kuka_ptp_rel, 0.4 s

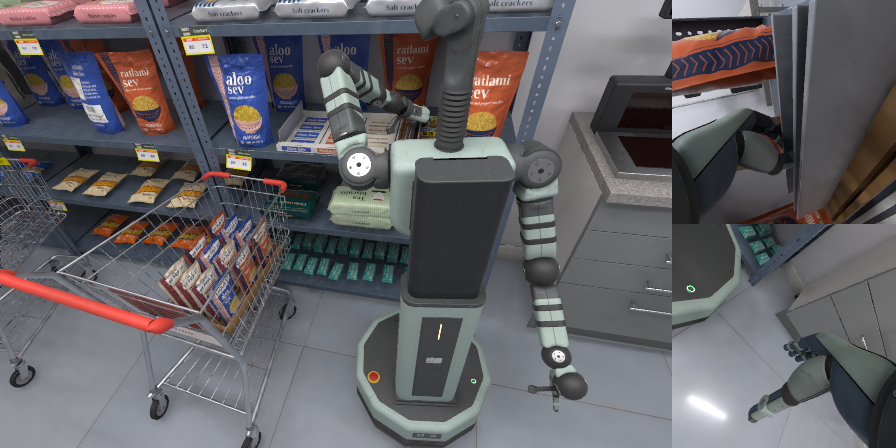R joints -16 13 8 44 16 84 27, -213 -355 481, -19 -13 -97, 94 -30 -15, 81, tips 13 -10 103, 18 89 104, 3 90 105, -11 90 102. L joints 135 16 29 106 -12 0 -111, 557 3 978, 70 -12 -70, 17 99 0, 11, tips 12 -28 104, 20 -52 105, 5 -52 105, -8 -34 55. Torso joints 673. Base. Camera -725 169 1631, 74 11 -67, 8 -99 -8

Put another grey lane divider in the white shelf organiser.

R: PTP_REL {A1 -0.03, A2 0.00, A3 -0.04, A4 -0.07, A5 -0.03, A6 -0.04, A7 0.02}
L: PTP_REL {A1 -0.08, A2 -0.07, A3 0.01, A4 -0.08, A5 0.00, A6 0.02, A7 0.00}
L: GRIP(0.7)
L: SET_thumb({thumb_x -0.1, thumb_y -5.7, thumb_z 0.2})
L: SET_index({index_x -0.4, index_y 6.8, index_z 0.8})
L: SET_middle({middle_x 0.0, middle_y 6.8, middle_z 0.1})
